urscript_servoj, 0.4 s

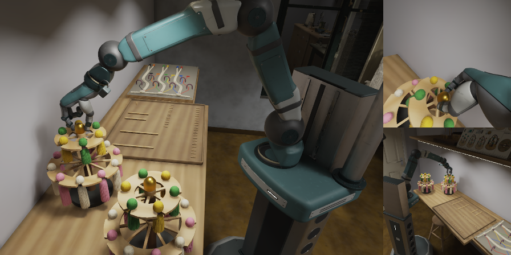R joints 25 20 95 28 0, 613 -238 262, 0 0 -100, 91 -42 0, 12, tips 15 29 125, 15 67 125, 6 45 64. Torso joints 648. Base. Camera 619 462 658, -40 -76 -51, -90 44 6
servoj([0.4318, 0.3534, 1.6561, 0.4886, 0.0000])
rq_move(224)
set_thumb([0.015, 0.029, 0.125])
set_index([0.015, 0.067, 0.125])
set_middle([0.006, 0.045, 0.064])
set_torso([0.648])
set_base([0.000, 0.000, 0.0000])

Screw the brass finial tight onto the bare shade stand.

servoj([0.4320, 0.3537, 1.6553, 0.4894, -0.0001])
rq_move(227)
set_thumb([-0.001, 0.032, 0.125])
set_index([0.031, 0.064, 0.125])
set_middle([0.006, 0.045, 0.068])
set_base([0.000, 0.000, 0.0002])
